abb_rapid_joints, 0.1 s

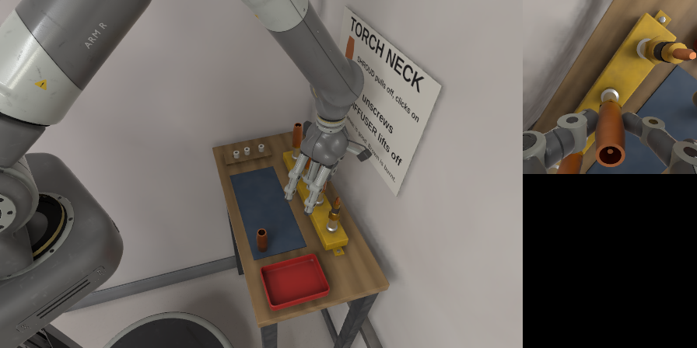R joints 8 48 -7 96 -2 42 146, 621 -133 983, 0 0 -100, -100 -5 0, 21, tips 0 -23 175, 30 95 176, 0 21 177, -30 95 176. Torso joints 937. Base. Camera 126 -442 1611, 47 50 -73, 71 -71 -3
MoveAbsJ [7.7,48.0,-7.4,96.1,-2.0,42.4,146.5], vmax, fine, tool0;
g_MoveTo 20.7;
Set_thumb [0.0,-23.0,174.6];
Set_index [30.3,94.7,175.9];
Set_middle [0.0,21.0,177.3];
Set_ring [-30.3,94.7,175.9];
Set_torso [937.1];
Set_base [0.0,0.0,0.0];

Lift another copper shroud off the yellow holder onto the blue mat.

MoveAbsJ [7.7,47.7,-7.3,96.4,-2.2,42.4,146.1], vmax, fine, tool0;
g_MoveTo 6.0;
Set_thumb [0.0,-24.0,174.6];
Set_index [30.3,94.6,176.0];
Set_middle [0.0,21.0,178.3];
Set_ring [-30.3,94.6,176.0];
Set_base [0.2,0.0,0.0];
